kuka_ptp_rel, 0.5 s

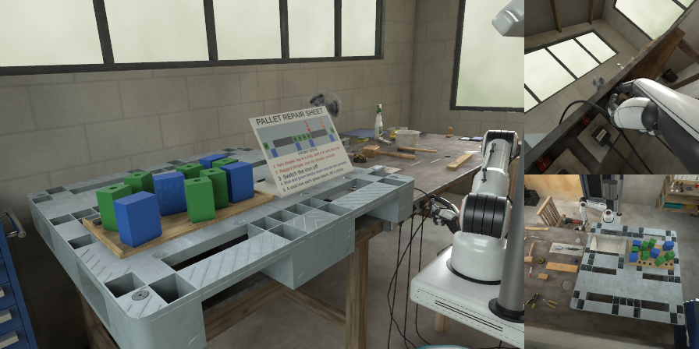R joints 79 60 120 75 128 -147, 410 -400 763, 95 29 6, 27 -92 27, 0, tips 46 111 134, 41 155 172, 7 57 91, -14 54 84, -31 53 78. Torso joints 373. Base. Camera -223 1093 1396, 72 -63 -28, -67 -74 -6

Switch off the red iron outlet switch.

PTP_REL {A1 0.49, A2 -0.10, A3 0.14, A4 -0.51, A5 0.04, A6 -0.06}
SET_thumb({thumb_x 0.3, thumb_y 0.1, thumb_z -1.0})
